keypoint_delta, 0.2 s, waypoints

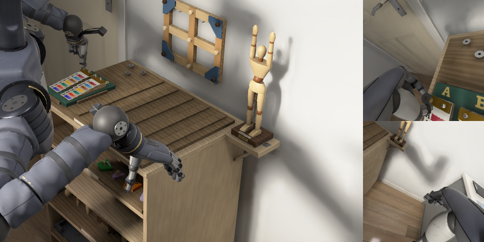R -40 852 1114, 0 100 0, 84 0 55, 96, tips 15 -12 123, 21 106 124, 4 106 125, -13 107 122, -28 104 102. L -331 1021 2039, 0 100 0, 1 0 -100, 8, tips 15 -31 125, 15 -62 125, 6 -45 63, -11 -43 56, -22 -41 51. Base. Camera 1109, 2 53 85, 100 -4 0

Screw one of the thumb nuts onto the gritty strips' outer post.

R500500500 L500502500500500508500500492t502486496i502513496r500500500l500500500 B500500500
